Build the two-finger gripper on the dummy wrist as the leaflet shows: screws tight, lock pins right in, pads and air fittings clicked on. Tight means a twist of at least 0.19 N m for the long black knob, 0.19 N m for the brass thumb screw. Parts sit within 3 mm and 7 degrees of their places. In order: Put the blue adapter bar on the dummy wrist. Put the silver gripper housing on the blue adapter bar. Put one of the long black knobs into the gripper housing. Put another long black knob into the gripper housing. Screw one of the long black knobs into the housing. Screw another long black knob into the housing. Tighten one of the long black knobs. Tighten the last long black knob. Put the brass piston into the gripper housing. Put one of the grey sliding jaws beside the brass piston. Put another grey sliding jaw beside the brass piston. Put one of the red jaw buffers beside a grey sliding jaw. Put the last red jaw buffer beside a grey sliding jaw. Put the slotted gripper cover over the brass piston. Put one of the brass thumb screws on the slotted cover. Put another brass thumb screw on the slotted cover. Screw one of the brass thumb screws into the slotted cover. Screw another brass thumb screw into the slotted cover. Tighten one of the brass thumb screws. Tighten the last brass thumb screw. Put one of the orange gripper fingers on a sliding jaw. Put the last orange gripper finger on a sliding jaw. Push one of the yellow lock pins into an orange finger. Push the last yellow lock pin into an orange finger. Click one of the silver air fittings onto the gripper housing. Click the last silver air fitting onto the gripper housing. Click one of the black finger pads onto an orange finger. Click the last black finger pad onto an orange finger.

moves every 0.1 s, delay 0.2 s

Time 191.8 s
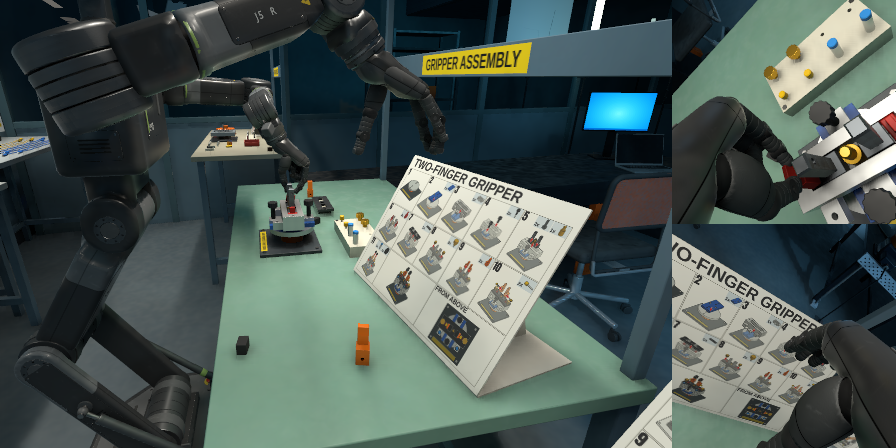C522 R525530401500600500598500521096t515488623i521606624m504606625r487607622l472604602e439505355 L470577510484599504403485480002t515465624i516441625m507455563r490457556l478458551e435517580

hold
L499501501t503491498i502510497
hold
L500500502498500501500
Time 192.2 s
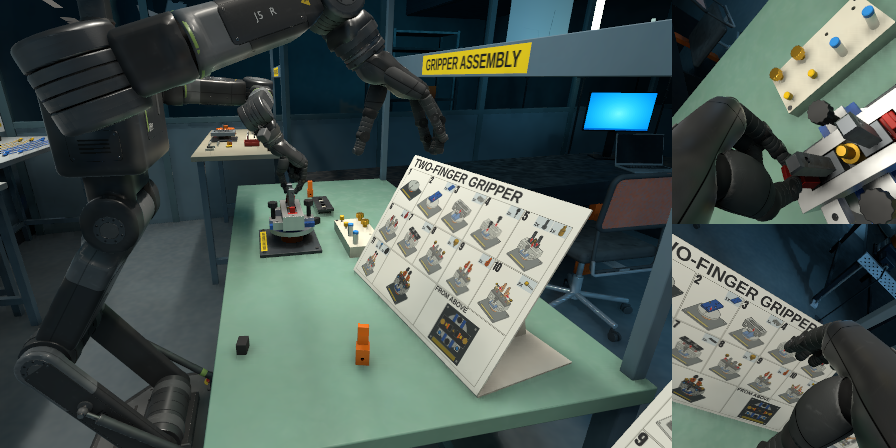C522 R525530401500600500598500521096t515488623i521606624m504606625r487607622l472604602e439505355 L470577509487599510403489479002t515465624i516441625m507455563r490457556l478458551e437517577

L501498504494500503500t502489496i501508497
L501497504492500504500
L499498501
L497497499
